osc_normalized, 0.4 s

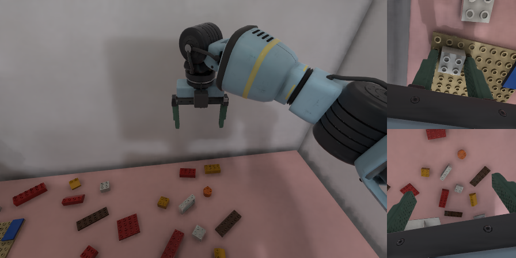R 590 -34 313, 0 0 -100, 0 -100 0, 110. L 443 665 27, 0 0 -100, 12 -99 0, 39. Base. Camera 174 -3 634, 77 -3 -63, -3 -100 0

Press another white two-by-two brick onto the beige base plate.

[0.000, 0.000, 0.000, 0.000, 0.000, 0.000, -1.00, 0.008, -0.016, 0.132, -0.001, -0.007, 0.005, -0.05, 0.000, 0.000, 0.000]
